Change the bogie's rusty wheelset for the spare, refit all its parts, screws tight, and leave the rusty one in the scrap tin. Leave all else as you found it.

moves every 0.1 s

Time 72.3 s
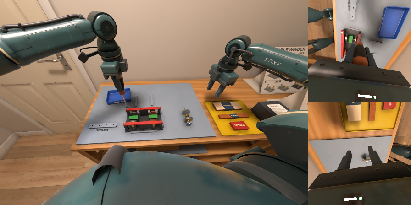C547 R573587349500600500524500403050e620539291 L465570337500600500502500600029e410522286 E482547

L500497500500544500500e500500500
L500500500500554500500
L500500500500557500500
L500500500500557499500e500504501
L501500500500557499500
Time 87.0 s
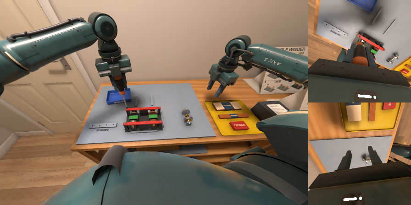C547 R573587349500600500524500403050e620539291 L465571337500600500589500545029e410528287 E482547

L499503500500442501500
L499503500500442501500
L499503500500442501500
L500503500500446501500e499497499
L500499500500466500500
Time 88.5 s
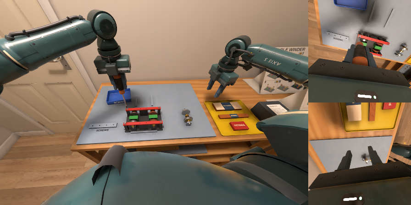C547 R573587349500600500524500403050e620539291 L465569337500600500600500499029e410528287 E482547

L500500500500556500500
L500500500500557500500e500501500
L501500500500557500500
L501500500500557500500
L501500500500557500500e499500499
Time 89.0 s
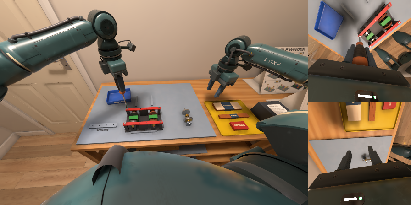C547 R573587349500600500524500403050e620539291 L465569337500600500547500412029e410529287 E482547

L500500500500557500500
L500500500500556500500
L500500499499556500500
L500500499500557500500e501500501
L500500500500557499500
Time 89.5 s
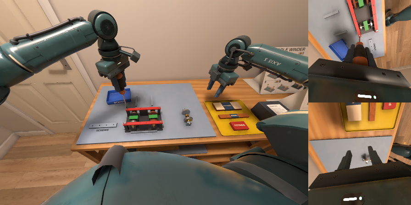C547 R573587349500600500524500403050e621539291 L465570337500600500445500416029e410530287 E482547

L500499500500557499500
L499499500500557500500
L500501500500553500500e500500500
L500504500500533500500
L500506500
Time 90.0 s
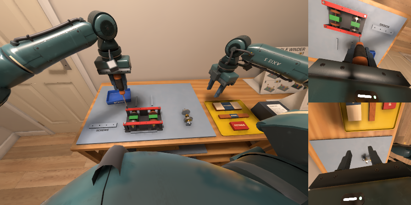C547 R573587349500600500524500403050e620539291 L465570337500600500400500493029e410531287 E482547

L500505499
L500504500500500500500
hold
hold
L500504500500476500500
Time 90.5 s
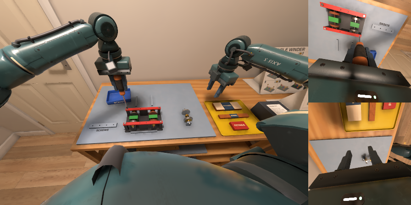C547 R573587349500600500524500403050e620539291 L465571337500600500400500495029e410531288 E482547

L500503501500453500500
L500503501500445500500e500499500
L500503501500443500500
L500503501500443500500
L500503501500443500500e500499500
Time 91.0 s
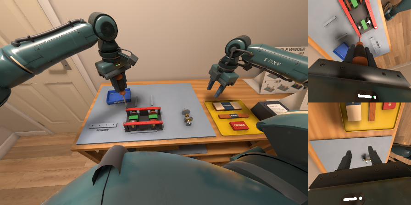C547 R573587349500600500524500403050e620539291 L465571337500600500447500415029e410531288 E482547

L500503501501443501500
L500503501501443501500
L500503501501444500500
L499503501501443500500e498498499
L499503501501443500500
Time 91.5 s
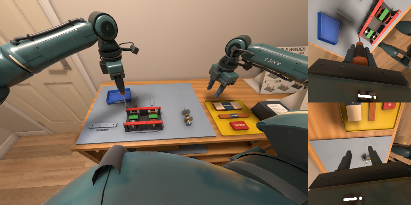C547 R573587349500600500524500403050e620539291 L465570337500600500547500412029e410530287 E482547

L499503501500443500500
L499503501500443501500
L500503501500443501500e498497498
L499503500501443501500
L499503500501444501500
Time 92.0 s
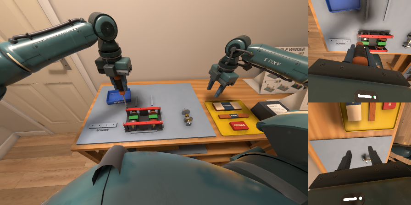C547 R573587349500600500524500403050e620539291 L465571337500600500600500497029e410529287 E482547

L499503501500444500500
L499503501500443500500e499498499
L499503500500443501500
L499503500500443501500
L499503500500443501500
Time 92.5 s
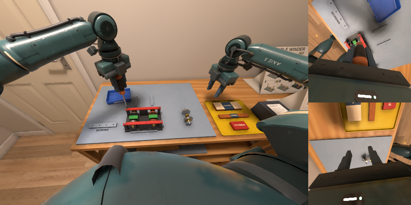C547 R573587349500600500524500403050e620539291 L465570337500600500553500585029e410528287 E482547

L499503500500443500500e498498499
L500503500500443500500
L500503500500447501500
L500503500500467501500
L499503500500488500500
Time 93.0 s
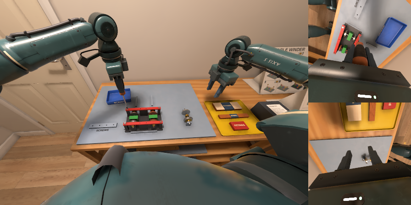C547 R573587349500600500524500403050e620539291 L465571337500600500466500594029e410527287 E482547

L499503500500497500500
hold
hold
L500495500500500500500
L501489500500505500500
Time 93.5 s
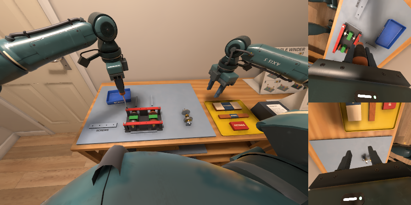C547 R573587349500600500524500403050e620539291 L465570337500600500464500593029e410527287 E482547

L506490501500522500500e506491501
L511495501500541500500
L514498501500551500500
L514500501500555500500
L514500500500556500500
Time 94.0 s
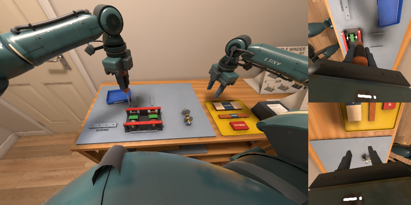C547 R573587349500600500524500403050e620539291 L471567337500600500537500593029e414526289 E482547

L514500501500556500500e512499505
L515500501499556499500
L515499501499556499500
L515500501500556500500
L514500501501557500500
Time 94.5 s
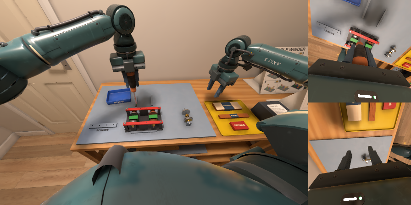C547 R573587349500600500524500403050e620539291 L479567338500600500599500514029e421527291 E482547

L514500501500557500500e512499503
L515499501500556500500e513497503
L515499501500556500500e513499503
L515500501500556499500e512502503
L514500501500556499500e512502503
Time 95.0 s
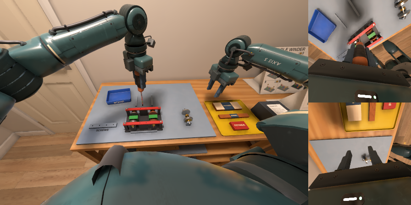C547 R573587349500600500524500403050e620539291 L487567338500600500560500420029e428527293 E482547

L514500501500556500500e514500503
L515500501500556500500e514499502
L515499501500557500500e513499501
L514499501500557500500e513499501
L514499501500556500500e513501501
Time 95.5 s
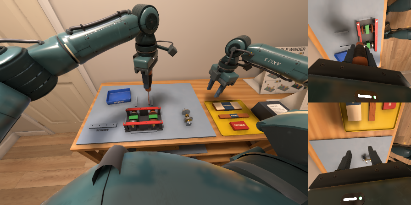C547 R573587349500600500524500403050e620539291 L495567339500600500459500409029e436527294 E482547

L515500501500556499500e513500501
L515500501500556499500
L514500501500556500500
L514500501500556500500
L514500501500555499500
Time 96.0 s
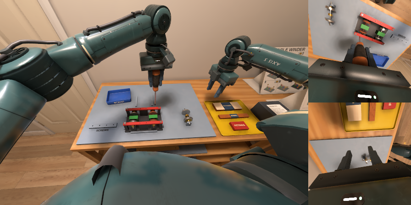C547 R573587349500600500524500403050e620539291 L503567339500600500400500491029e444528295 E482547

L513501501500551499500e512497499
L509504500501536500500e508498500
L505506500501519500500
L502505500500507500500
L500502500500502500500
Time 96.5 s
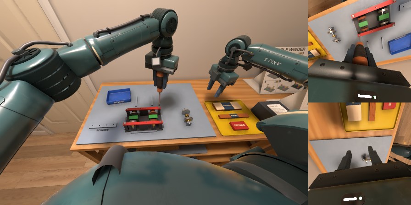C547 R573587349500600500524500403050e621539291 L507569339500600500411500546029e448528295 E482547

L500500500
hold
hold
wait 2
L500502499
L500504498
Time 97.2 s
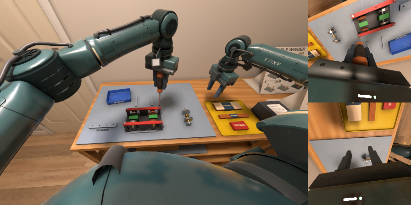C547 R573587349500600500524500403050e620539291 L507570339500600500411500546029e447528295 E482547

L500507499
L500508500
L500505500
hold
hold
L500504500499476500500
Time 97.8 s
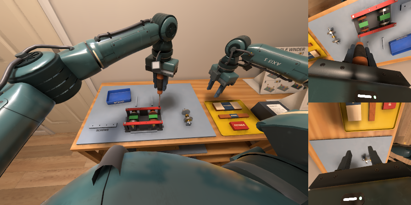C547 R573587349500600500524500403050e620539291 L507571339500600500411500546029e447529295 E482547

L500504500500452500500
L500504500500444500500e500500501
L500503500500443500500e499499500
L500503500500442500500
L501503500500443500500
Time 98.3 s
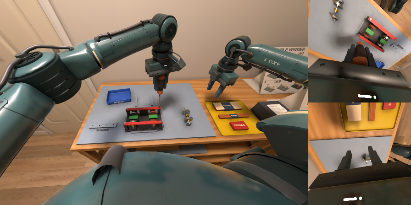C547 R573587349500600500524500403050e621539291 L507572339500600501413501451029e447529295 E482547

L501503500499443500500
L501503500500442500500e500500500
L501503500500442500500
L500503500500443500500
L501503500500443500500e501498500
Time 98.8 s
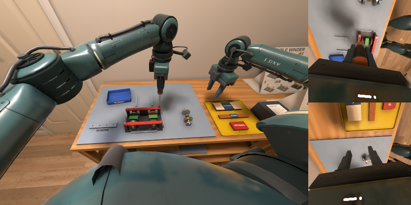C547 R573587349500600500524500403050e620539291 L507572339500600501501501400029e447530295 E482547

L501503500500443500500
L501503500500443500500
L500503501500443500500
L500503501500442499500
L500503501500442499500e498498500
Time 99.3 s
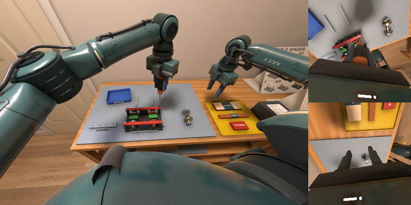C547 R573587349500600500524500403050e620539291 L507571339500600500588501453029e448529295 E482547

L501502501500443500500
L501502501500443500500
L500502500500442500500
L500502500500442500500
L500502500500443500500e499500500
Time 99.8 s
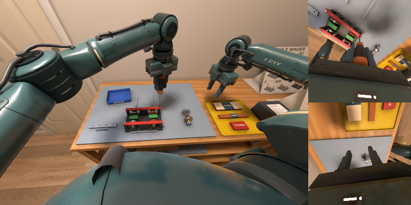C547 R573587349500600500524500403050e621539291 L507571339500600500583500556029e448529295 E482547

L500502500500443500500
L500502500500443500500
L500502500500447500500
L500498500500466500500e500495500
L500495500500491500500
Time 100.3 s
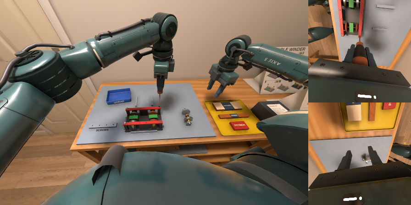C547 R573587349500600500524500403050e620539291 L507571339500600500506500600029e447528295 E482547

L500494500500521500500
L501497500500545500500
L501500500500555500500
L500500500500556500500
L500500500500557499500e498500500
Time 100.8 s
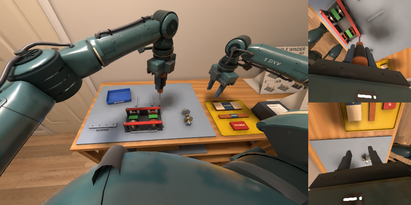C547 R573587349500600500524500403050e620539291 L507570339500600500573500569029e448528295 E482547

L500500500500557499500
L500500500500557500500
L500500499500556500500e500497500
L500500499500556500500
L500499500500557500500
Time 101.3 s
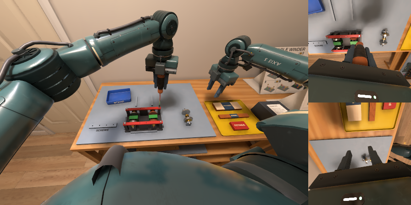C547 R573587349500600500524500403050e620539291 L507570339500600500595500469029e447528295 E482547

L500500500500557500500
L500500500500557500500
L500500500500557500500e500500500
L500500499500557500500
L500500499500556500500
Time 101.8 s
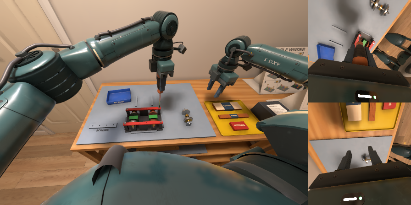C547 R573588349500600500524500403050e620539291 L507570339500600500518500402029e447529295 E482547

L499500500500556500500e499499500
L500500500500557500500
L500500500500557500500
L500500500500557500500
L499500500500557500500e499498500
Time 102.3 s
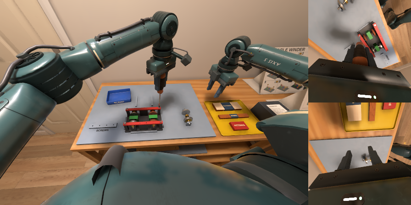C547 R573588349500600500524500403050e620539291 L507570339500600500422500437029e447530295 E482547

L500500500500557500500
L500500501500553499500
L500503500499533500500
L499507500500511500500
hold
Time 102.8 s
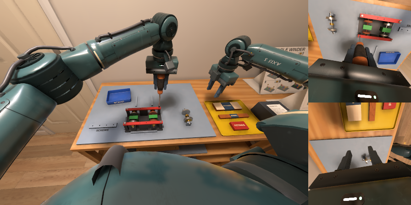C547 R573587349500600500524500403050e620539291 L507572339500600500400500504029e447530295 E482547

hold
hold
L500503500499476500500
L501503500500452500500e500498500
L501503500500444501500
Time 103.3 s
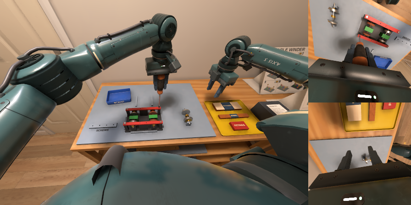C547 R573587349500600500524500403050e621539291 L507572339500600501405500470029e447530295 E482547

L501503500500443500500
L500503500500442500500
L500503500500442500500e500500500
L501503500500442500500
L501503500500442500500
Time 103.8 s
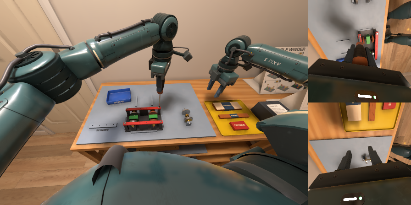C547 R573587349500600500524500403050e621539291 L507571339500600501480501402029e447529295 E482547

L501503501500442500500
L501503501500442500500e500499499
L501503501500442500500
L500503501500442500500
L500503500500442499500
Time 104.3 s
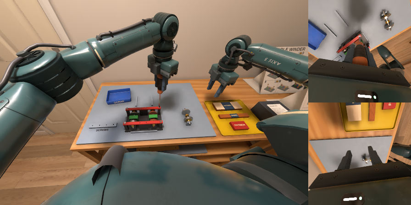C547 R573587349500600500524500403050e620539291 L507571339499600500576501435029e448529295 E482547

L500503500500442500500
L501503501500442500500e501498500
L501503501500442500500
L500503500500443500500
L500503500501443500500
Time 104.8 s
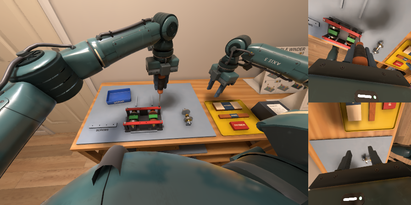C547 R573587349500600500524500403050e620539291 L507571339500600500593501536029e448529295 E482547

L500503500500442500500
L500503501500442500500e499500500
L500503501500442500500
L500502500500446500500
L500499500500466500500
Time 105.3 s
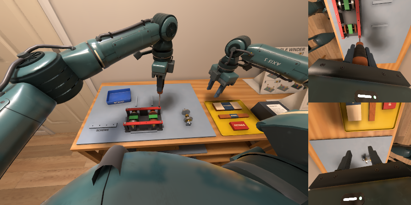C547 R573587349500600500524500403050e620539291 L507571339500600500515500599029e448529295 E482547

L501495500500491500500
L501495500500521500500
L500497500500545500500e500497499
L500500500500554499500
L500500500500556499500
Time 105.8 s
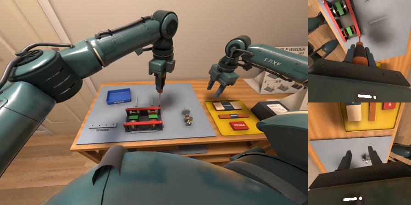C547 R573587349500600500524500403050e620539291 L507570339500600500557500582029e448529295 E482547

L501500500500557500500e500499499
L501500500500557500500
L500499500500556500500
L500500500500557500500
L500500499500557500500e500497500
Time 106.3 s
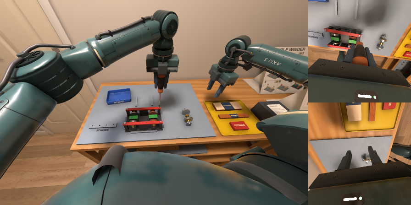C547 R573587349500600500524500403050e621539291 L507570339500600500599500489029e448529295 E482547

L500500499500556500500
L500500500500556500500
L500500500499557500500
L500500500500557500500
L500500500500557499500e498498500
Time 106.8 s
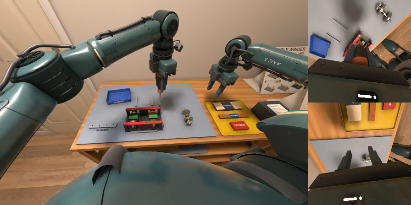C547 R573587349500600500524500403050e620539291 L507570339500600500539500408029e448529295 E482547

L499500500500557500500
L499500500500557500500
L500500500500557500500
L500500500500556500500e500497500
L500500500500556500500
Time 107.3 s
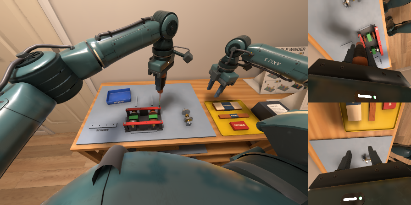C547 R573587349500600500524500403050e620539291 L507570339500600500437500422029e448529295 E482547

L499499500500557500500
L499499500499557500500
L500501500499553500500
L500504500500533499500
L500506500500512499500
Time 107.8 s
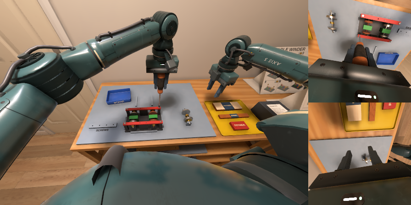C547 R573587349500600500524500403050e620539291 L507571339500600500400500503029e447530295 E482547

L500505500
hold
hold
L500503500500476500500e499497500
L500503500500452500500
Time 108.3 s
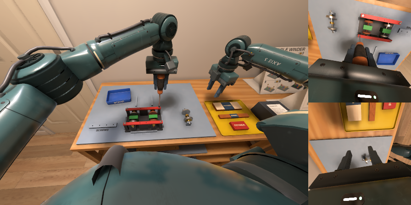C547 R573587349500600500524500403050e621539291 L507571339500600500400500491029e447529295 E482547

L500503500500443500500
L501503500500442500500
L501503500500442500500
L501503500500442500500e500498500
L501503500500442500500
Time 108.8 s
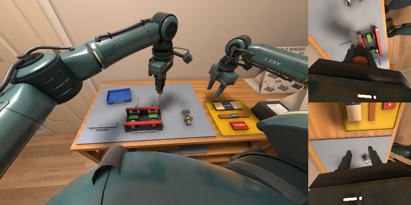C547 R573587349500600500524500403050e621539291 L507571339500600501459500409029e447529295 E482547

L501503500500442500500
L501503500500442500500
L501503501500442500500
L501503501500442500500e501500500
L500503501500442499500
